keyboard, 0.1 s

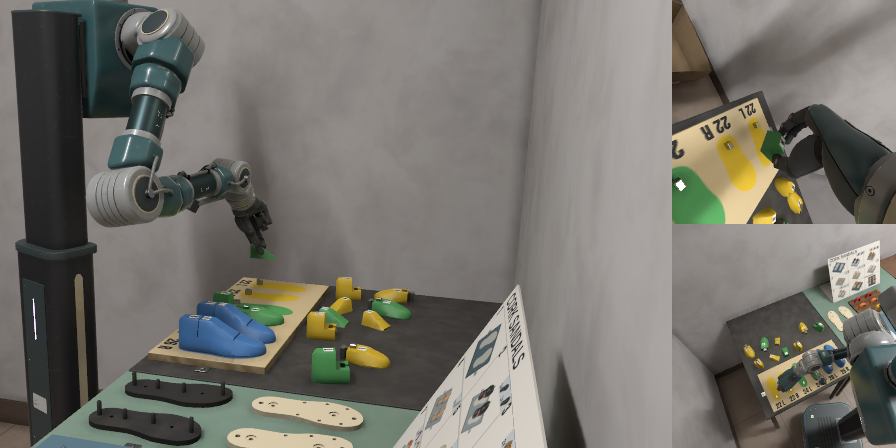R -166 386 1504, 42 90 7, -17 0 99, 23, tips 15 27 124, 24 67 125, 6 65 125, -10 43 56, -22 42 51. Base. Camera 511, 1 21 98, 100 -4 0

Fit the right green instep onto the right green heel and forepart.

> x15 B -4 0 -1.4
